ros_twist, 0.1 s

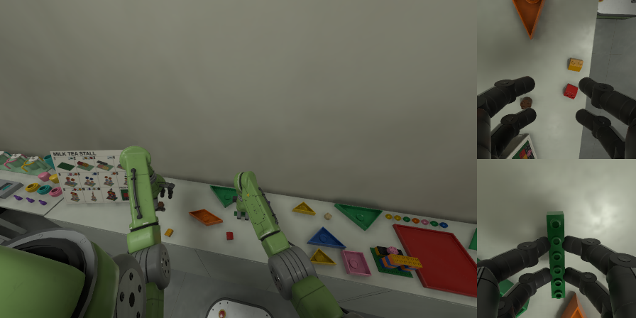R 499 62 67, 0 1 -100, -100 -5 0, 9, tips 19 -12 145, 18 13 146, -18 13 146, -18 -12 146. L 410 396 216, 1 0 -100, -100 0 -1, 42, tips 19 29 146, 18 -29 146, -18 -29 146, -18 29 147. Base. Camera 114 17 816, 71 13 -70, 18 -98 0

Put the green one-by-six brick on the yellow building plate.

right_twist: {linear: {x: 0.004, y: 0.000, z: 0.018}, angular: {x: 0.00, y: 0.00, z: 0.00}}
right_gripper: {position: 0.000}
right_thumb: {thumb_x: 0.000, thumb_y: 0.000, thumb_z: 0.000}
right_index: {index_x: 0.000, index_y: 0.000, index_z: 0.000}
right_middle: {middle_x: 0.000, middle_y: 0.000, middle_z: 0.000}
right_ring: {ring_x: 0.000, ring_y: 0.000, ring_z: 0.000}
left_twist: {linear: {x: 0.000, y: 0.000, z: 0.000}, angular: {x: 0.00, y: 0.00, z: 0.00}}
left_gripper: {position: 0.042}
left_thumb: {thumb_x: 0.000, thumb_y: 0.000, thumb_z: 0.000}
left_index: {index_x: 0.000, index_y: 0.000, index_z: 0.000}
left_middle: {middle_x: 0.000, middle_y: 0.000, middle_z: 0.000}
left_ring: {ring_x: 0.000, ring_y: 0.000, ring_z: 0.000}
cmd_vel: {linear: {x: 0.000, y: 0.000}, angular: {z: 0.00}}
